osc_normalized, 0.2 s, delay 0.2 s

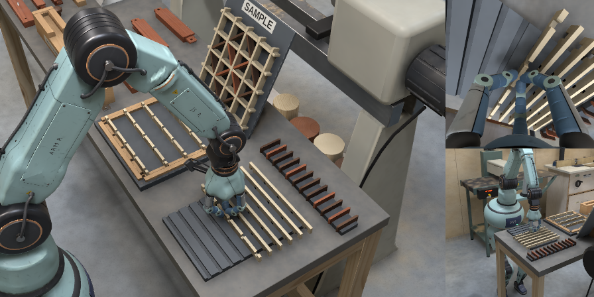R 396 -71 30, 0 0 -100, 100 -1 0, 2, tips 0 -12 146, 5 5 143, -5 5 143. Base. Camera -65 -781 1092, 38 59 -71, 84 -55 -1

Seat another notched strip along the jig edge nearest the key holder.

[-0.001, 0.001, 0.102, 0.000, 0.000, 0.000, 0.68, 0.000, 0.000, 0.000, 0.000, 0.000, 0.000, 0.000, 0.000, 0.000, 0.000, 0.000, 0.000]
